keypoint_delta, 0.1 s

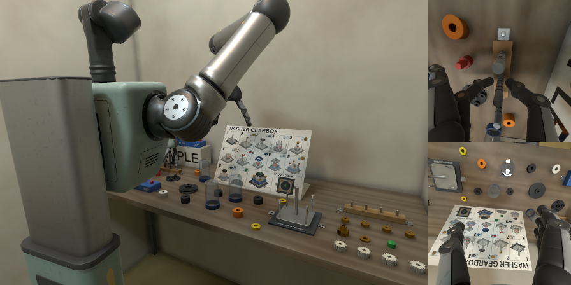R 62 147 997, 0 100 0, -92 0 38, 126, tips 0 -75 145, 23 74 147, 0 74 147, -23 74 147. L -260 414 1336, -5 100 -7, 57 9 82, 21, tips 0 20 145, 23 -97 134, 0 -18 146, -23 -103 129. Base. Camera 1291, -1 22 97, 100 3 0

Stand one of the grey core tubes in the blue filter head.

R500500500i500500500m500500500r500500500 L499506500497499495505500506t500496500i500495495m500504500r500500500 B500500500
